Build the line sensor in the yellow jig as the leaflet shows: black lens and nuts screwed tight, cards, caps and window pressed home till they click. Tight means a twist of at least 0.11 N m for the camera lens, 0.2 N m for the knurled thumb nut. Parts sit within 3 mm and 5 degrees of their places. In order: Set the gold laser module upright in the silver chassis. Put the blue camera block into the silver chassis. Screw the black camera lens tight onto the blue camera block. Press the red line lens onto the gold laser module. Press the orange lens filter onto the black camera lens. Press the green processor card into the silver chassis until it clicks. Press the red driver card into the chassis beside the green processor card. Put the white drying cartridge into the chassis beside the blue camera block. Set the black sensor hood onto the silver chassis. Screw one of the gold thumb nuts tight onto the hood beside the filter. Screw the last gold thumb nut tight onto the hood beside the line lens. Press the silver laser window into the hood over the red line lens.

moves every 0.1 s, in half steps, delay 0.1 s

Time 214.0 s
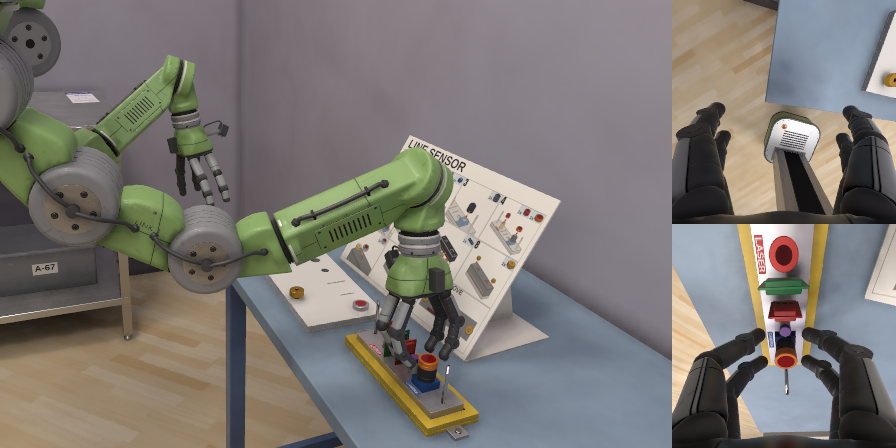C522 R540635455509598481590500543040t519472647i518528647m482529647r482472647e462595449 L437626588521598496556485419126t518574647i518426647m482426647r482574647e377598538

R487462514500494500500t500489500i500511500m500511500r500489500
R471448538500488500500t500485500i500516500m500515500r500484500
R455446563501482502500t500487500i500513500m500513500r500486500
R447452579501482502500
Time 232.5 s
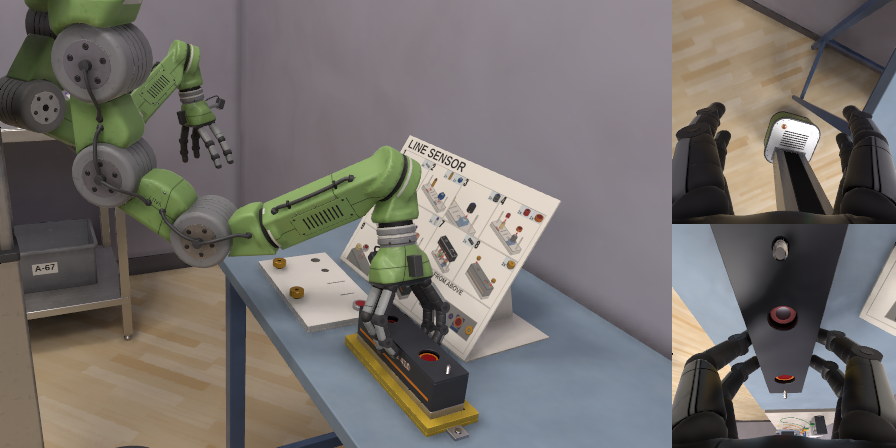C522 R537636463516593467590500544057t519464646i518537646m482537646r482464646e456607492 L427626653521598500569485430126t518574647i518426647m482426647r482574647e377598594

Ri500508500m500507500r500492500
Rt500495500i500505500
Ri500501500r500498500
R497490499
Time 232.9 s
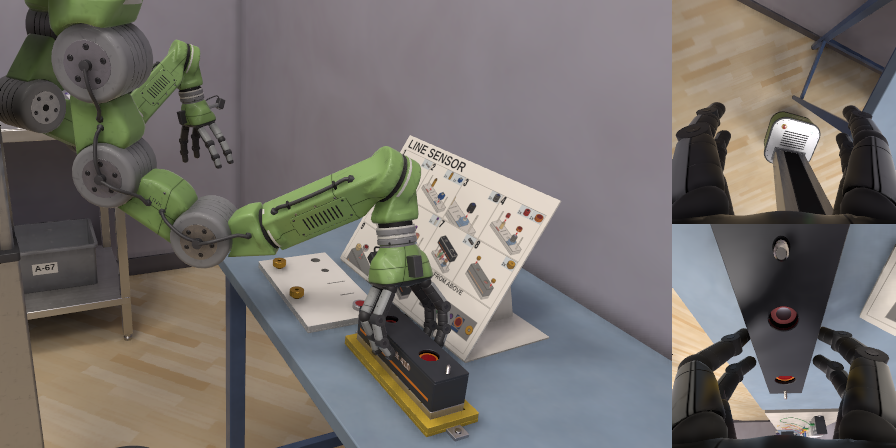C522 R537636463517593467590500544072t519456646i518544646m482543646r482456646e455607492 L427626653521598500569485430126t518574647i518426647m482426647r482574647e377598594

R498478501
R498472501
R497472499
R499478498
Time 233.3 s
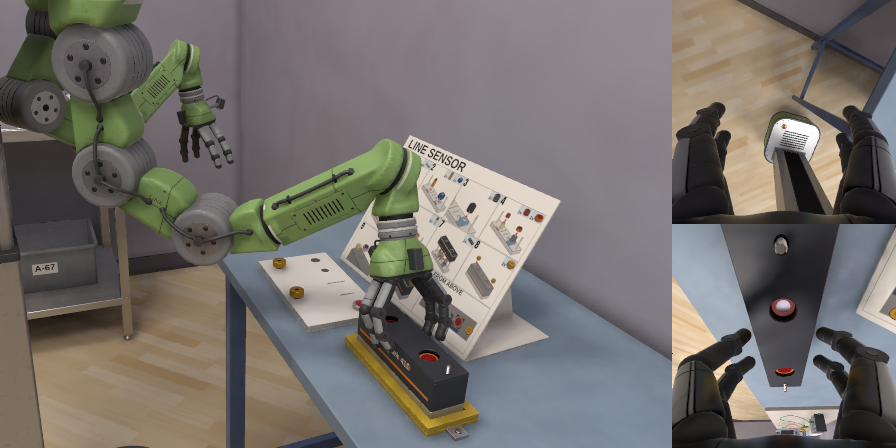C522 R537633463517593467590500544072t519456646i518544646m482544646r482456646e456606492 L427626653521598500569485430126t518574647i518426647m482426647r482574647e377598594

R500488500
hold
R497498499
hold
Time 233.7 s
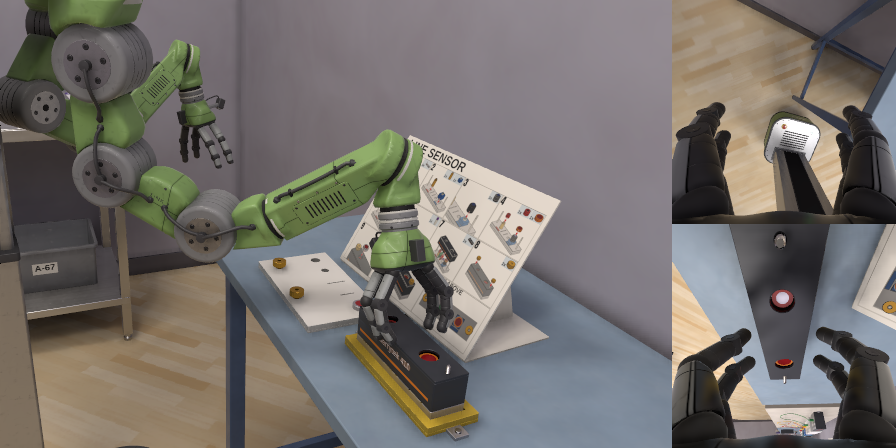C522 R537630463517593467590500544072t519456646i518544646m482544646r482456646e457604492 L427626653521598500569485430126t518574647i518426647m482426647r482574647e377598594

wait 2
R498470501t500506500i500494500m500494500r500506500
R498446501t500511500i500489500m500489500r500511500
R498458504t500512500i500488500m500488500r500512500
Ri500493500m500493500r500507500
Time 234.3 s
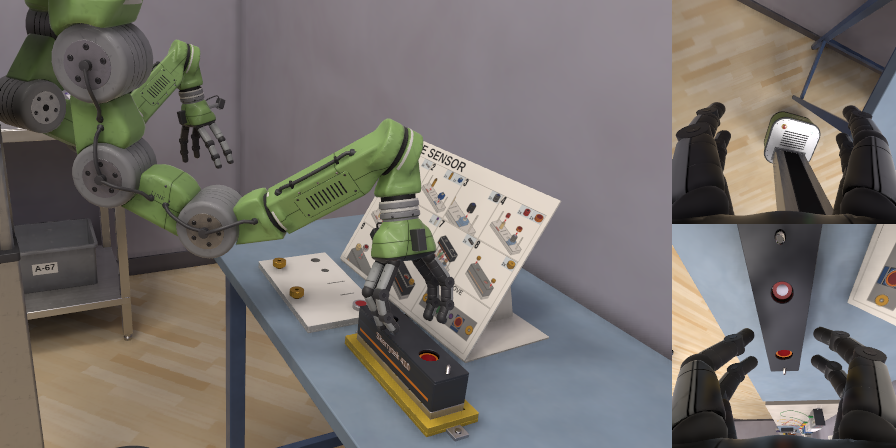C522 R537624463517593467590500544062t519462646i518539646m482539646r482461646e458602492 L427626653521598500569485430126t518574647i518426647m482426647r482574647e377598594

Rt500507499i500490499m500490499r500510499
R498498501t500501500i500498500m500498500r500502500
Rt500502500i500496500m500497500r500503500
Rt500511497i500485496m500485496r500515496
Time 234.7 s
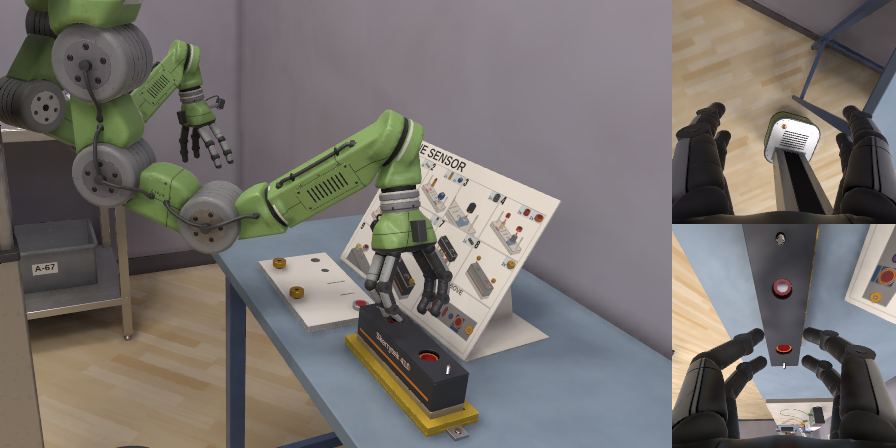C522 R537622463517593467590500544042t519471646i518529646m482529646r482471646e459601492 L427626653521598500569485430126t518574647i518426647m482426647r482574647e377598594

R497498499t500501500i500499500m500499500r500501500
R497490499i500503501e500490500 L497490499e501492502
R497474499m500507502e500474500 L497476499e501476502
R497458499r500497501e501460502 L498460501e501460502
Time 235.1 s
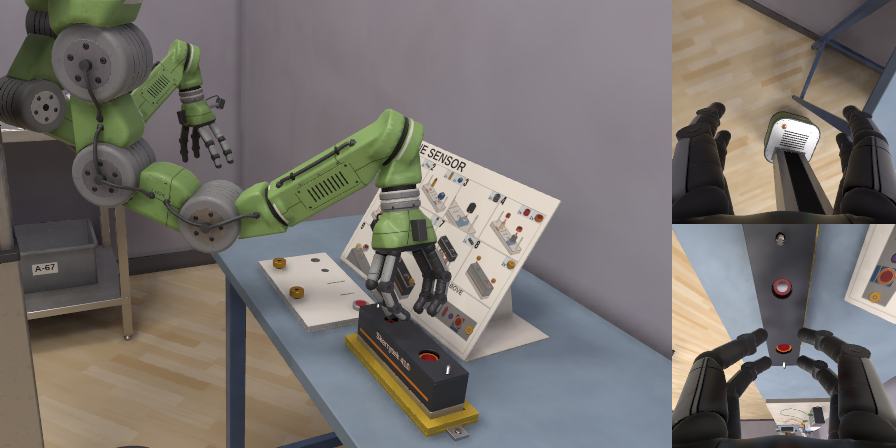C522 R537622463516593467590500544036t519474646i518525646m482525646r482475646e459600492 L427625653521598500569485430126t518574647i518426647m482426647r482574647e377598594

R497448499e503452501 L497448499e501450502
R497442499e504448500 L497442499e501446502
R498446501e503450501 L497448499e501450502
R498452501e503454501 L497454499e501454502
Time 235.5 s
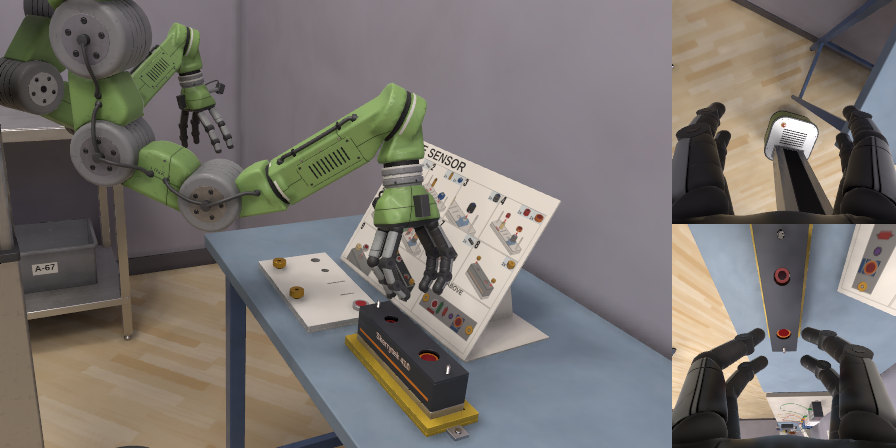C522 R537611463517593467590500544040t519472646i518528646m482528646r482472647e459590492 L427615653521598500569485430126t518574647i518426647m482426647r482574647e377587594

R498458501e500456500 L498458501e501458502
R497464499e498460501 L498464501e500462500
R497478499e498474501 L497478499e500476500
Le499490498
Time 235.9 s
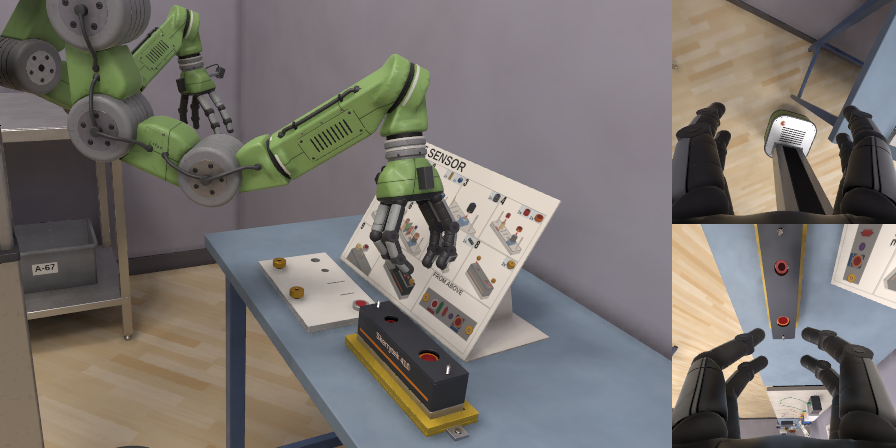C522 R537602463517593467590500544040t519472646i518528646m482528646r482472647e459580492 L427606653521598500569485430126t518574647i518426647m482426647r482574647e377578594

hold
hold
hold
R499498503
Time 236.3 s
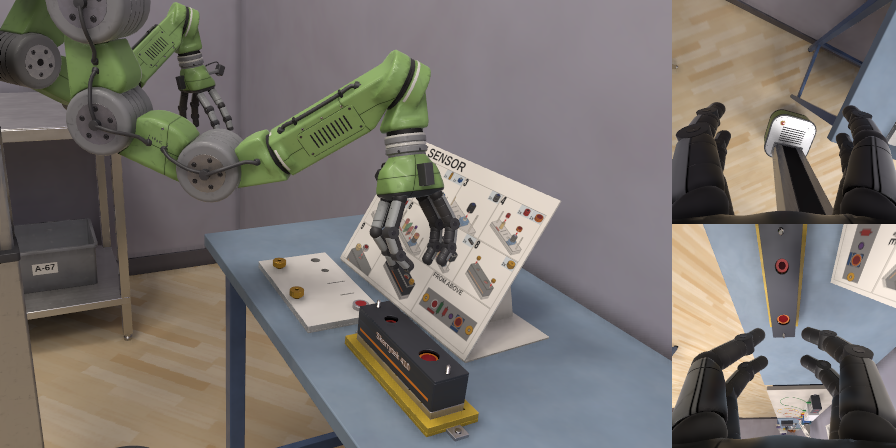C522 R537601463517593467590500544040t519472646i518528646m482528646r482472647e459579492 L427605653521598500569485430126t518574647i518426647m482426647r482574647e377577593

R499498505 B498498500
R498498508 B497496500
R499498510 B496495500
R500498512 B495494500
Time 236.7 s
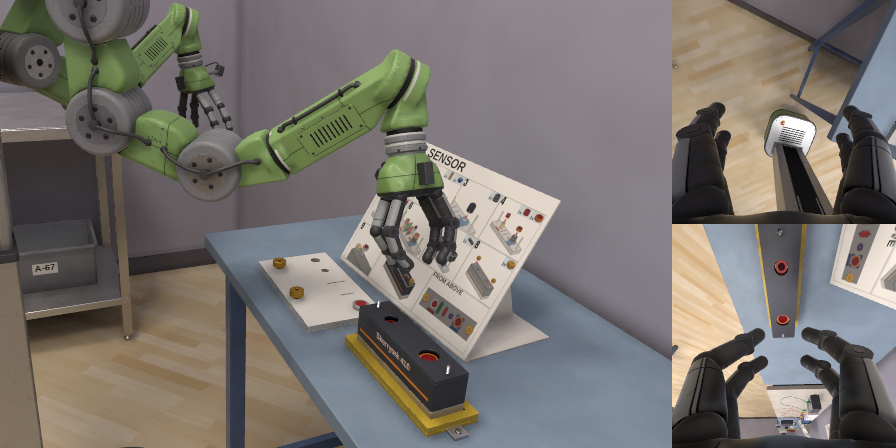C522 R537601464517593466590500544040t519472646i518528646m482528646r482472647e459579491 L427605652521598500569485430126t518574647i518426647m482426647r482574647e377577592

R503498517 B494493500
R503498521 B493491500
R502500524 B492490500
R503500526 B492490500
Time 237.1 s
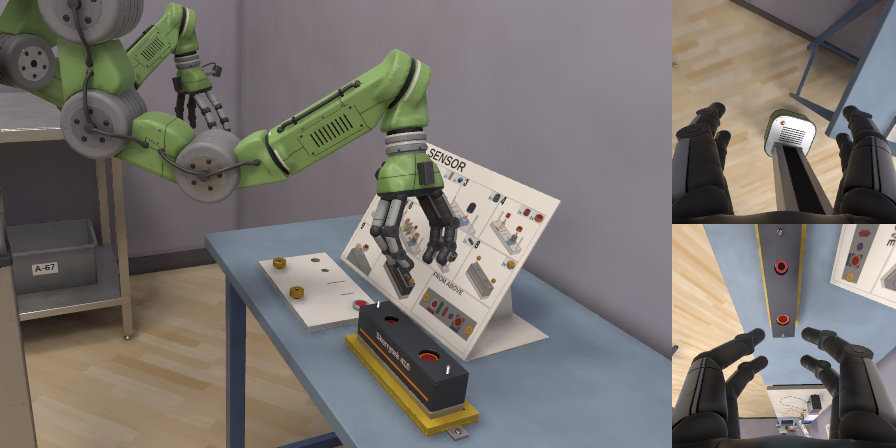C522 R537601464517593466590500544040t519472646i518528647m482528646r482472647e458579489 L426605647521598500569485430126t518574647i518426647m482426647r482574647e376577589

R503498526 B491489500
R503496529 B490488500
R504498530 B490488500
R504498530 B490488500
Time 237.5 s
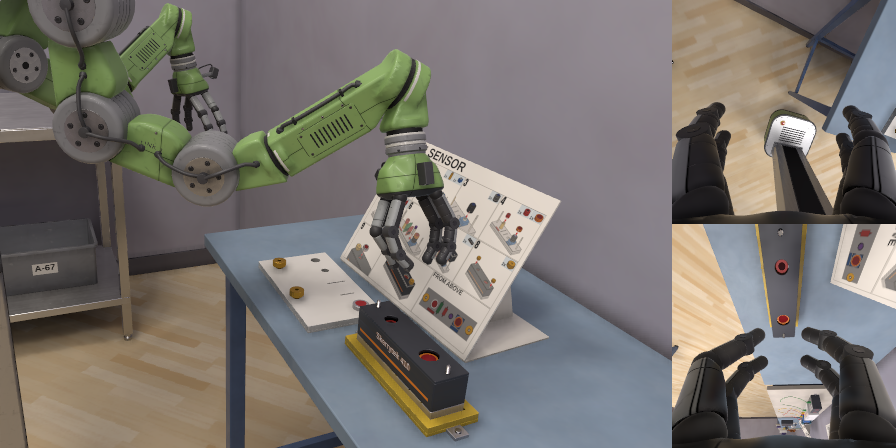C522 R537601464517593466590500544040t519472646i518528646m482528646r482472647e458578485 L425605641521598500569485430126t518574647i518426647m482426647r482574647e375577582

R505498532 B490487500
R505498532 B490487500
R504500530 B490487500
R505498529 B490488500
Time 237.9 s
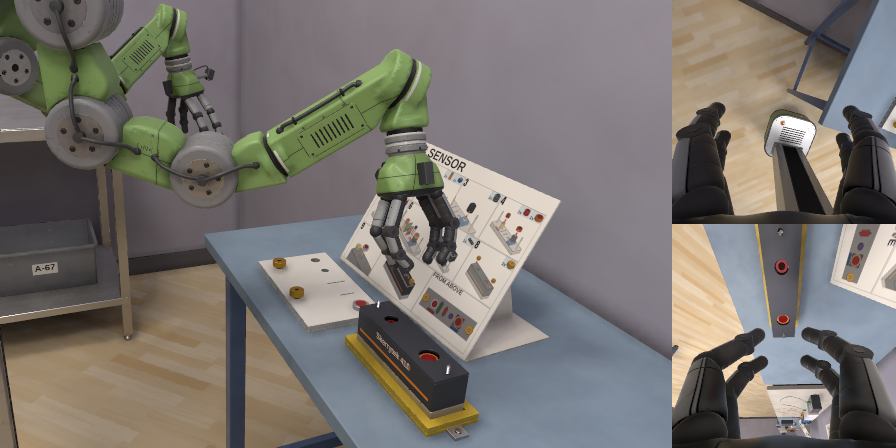C522 R537601464516593466590500544040t519472646i518528646m482528646r482472647e458578481 L423605634521598500569485430126t518574647i518426647m482426647r482574647e374577576

R504498528 B491489500
R503498529 B491489500
R502498527 L498500501 B492490500
R501498522 B493491500
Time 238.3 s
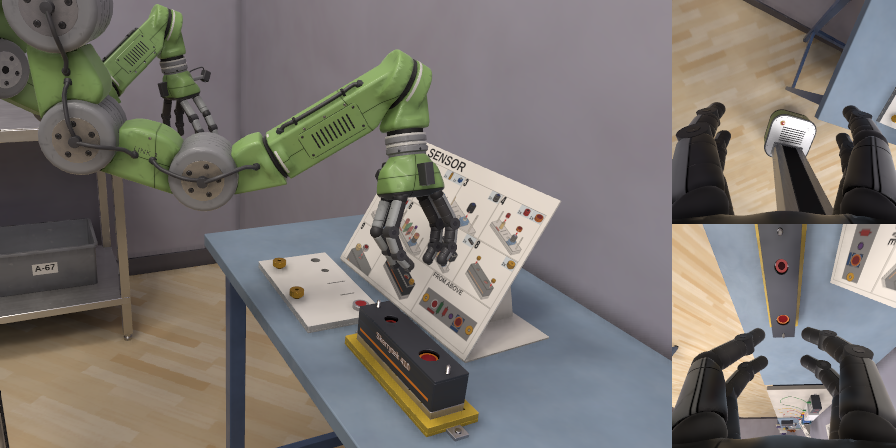C522 R537601464516593466590500544040t519472646i518528647m482528646r482472647e458577477 L422605628521598500569485430126t518574647i518426647m482426647r482574647e373577569

R502498520 B494492500
R503498517 B494493500
R501498513 B495495500
R499498510 B497496500
